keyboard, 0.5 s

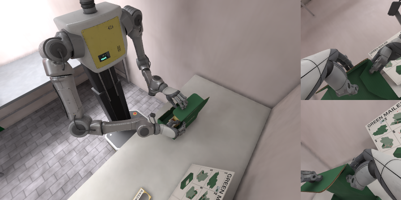R 150 719 411, 69 31 65, 68 1 -73, 1, tips 18 45 131, 26 62 134, 7 61 132, -11 61 131. L 148 681 498, 51 65 -56, -45 76 48, 51, tips 13 -18 134, 25 -84 135, 7 -86 137, -12 -84 131. Base. Camera 1723, -4 77 64, 100 5 0

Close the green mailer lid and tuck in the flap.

R> x1 L> d1 r6 s2 i2 j2 x1 middle 0 2 -1
